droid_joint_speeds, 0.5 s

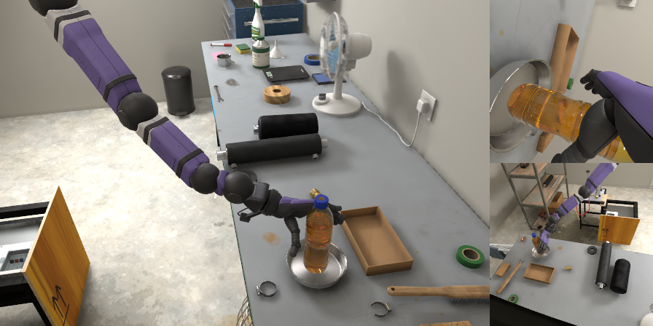R joints 49 43 31 -29 -13 -80, 586 -495 110, 43 -73 -53, 85 52 -4, 93, tips 15 -33 108, 21 126 103, 4 127 109, -12 126 105, -31 120 82. Torso joints 361. Base. Camera 344 -1124 812, 9 81 -58, 99 -14 -4

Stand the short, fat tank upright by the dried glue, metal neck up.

[-0.08, -0.33, 0.84, -0.25, -0.59, 0.38, 0.00, 0.000, 0.010, 0.007, 0.000, -0.004, 0.003, 0.000, 0.001, 0.000, 0.000, 0.000, 0.000, 0.003, -0.007, 0.007, 0.000, 0.000, 0.000, 0.000]
